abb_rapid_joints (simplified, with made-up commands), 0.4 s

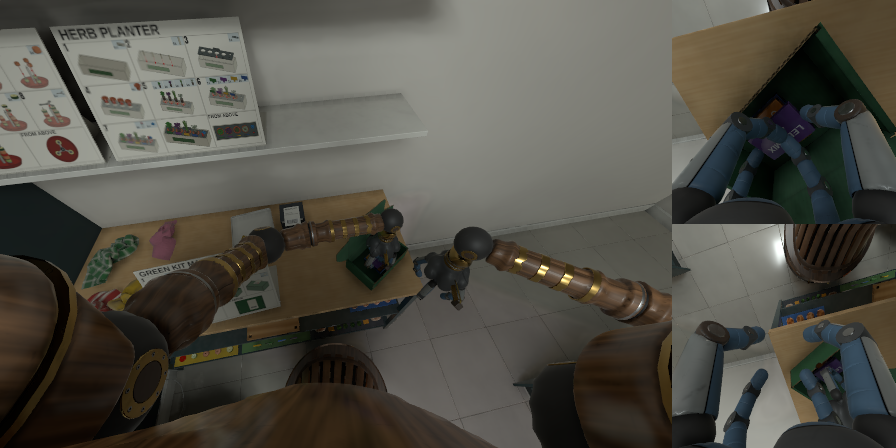R joints 80 73 -119 137 57 -84 19, 407 -302 211, 0 0 -100, 71 71 0, 80, tips 0 -50 179, 50 0 179, 0 50 179, -50 0 179. L joints 7 46 -84 79 46 -87 30, 565 -144 65, -1 0 -100, -75 66 1, 85, tips 0 45 179, 8 0 164, 0 -60 181, -7 0 163. Torso joints 612. Base. Head 5 55. Camera 109 2 966, 57 5 -82, 9 -100 0
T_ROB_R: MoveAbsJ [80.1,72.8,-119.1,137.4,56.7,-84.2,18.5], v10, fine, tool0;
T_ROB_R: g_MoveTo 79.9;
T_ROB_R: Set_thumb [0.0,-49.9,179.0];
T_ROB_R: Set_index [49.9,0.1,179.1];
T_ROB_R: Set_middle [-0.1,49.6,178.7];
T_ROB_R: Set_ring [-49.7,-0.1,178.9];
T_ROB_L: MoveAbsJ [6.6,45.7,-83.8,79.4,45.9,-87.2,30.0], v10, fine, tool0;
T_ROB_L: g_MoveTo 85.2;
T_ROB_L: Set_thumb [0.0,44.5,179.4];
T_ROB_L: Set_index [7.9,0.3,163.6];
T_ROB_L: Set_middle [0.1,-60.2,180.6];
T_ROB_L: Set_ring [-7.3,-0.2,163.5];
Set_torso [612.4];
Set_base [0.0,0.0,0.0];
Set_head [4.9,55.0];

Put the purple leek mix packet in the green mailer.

T_ROB_R: MoveAbsJ [80.2,72.9,-119.1,137.4,56.8,-84.1,18.4], v10, fine, tool0;
T_ROB_R: g_MoveTo 79.5;
T_ROB_R: Set_thumb [0.0,-49.9,178.4];
T_ROB_R: Set_index [50.0,0.1,179.1];
T_ROB_R: Set_middle [-0.1,49.7,178.7];
T_ROB_R: Set_ring [-49.8,-0.2,178.8];
T_ROB_L: MoveAbsJ [6.7,44.9,-84.1,78.0,44.8,-85.3,29.4], v40, fine, tool0;
T_ROB_L: g_MoveTo 70.1;
T_ROB_L: Set_thumb [0.0,37.1,176.9];
T_ROB_L: Set_index [2.9,0.3,159.9];
T_ROB_L: Set_middle [0.0,-50.0,179.4];
T_ROB_L: Set_ring [-2.3,-0.2,159.7];
Set_base [0.1,0.2,0.0];
